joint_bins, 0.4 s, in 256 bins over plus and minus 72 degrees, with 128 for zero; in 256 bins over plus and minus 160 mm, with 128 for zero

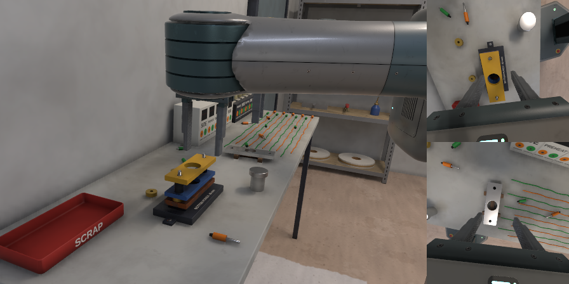R joints 110 67 -112 126 -86 83 -120, 470 -362 945, 0 0 -100, -6 -100 0, 84. L joints 88 22 -85 104 89 -94 -17, 563 40 942, -1 0 -100, -99 16 1, 71. Torso joints 674. Base. Camera 381 786 1194, 20 -94 -29, -97 -22 6

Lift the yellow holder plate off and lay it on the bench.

128 128 128 128 128 128 128 167 123 129 126 126 123 131 125 141 128 128 128 128
